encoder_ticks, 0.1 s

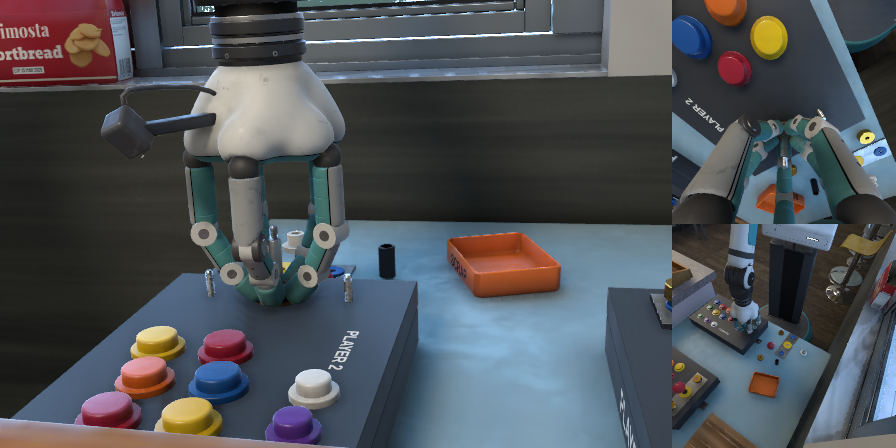R joints 1 45 107 0 28 -78, 565 -9 863, 0 0 -100, 22 98 0, 12, tips 0 -14 146, 13 -4 147, 8 12 146, -8 11 147, -14 -4 147. Torso joints 765. Base. Camera 619 -515 1050, -2 96 -28, 100 1 -5
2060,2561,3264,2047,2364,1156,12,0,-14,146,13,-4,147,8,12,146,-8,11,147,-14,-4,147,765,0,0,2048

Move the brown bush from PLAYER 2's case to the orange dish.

2061,2558,3265,2047,2368,1156,0,0,-7,142,1,0,139,1,2,139,0,0,139,-1,0,139,765,0,0,2048
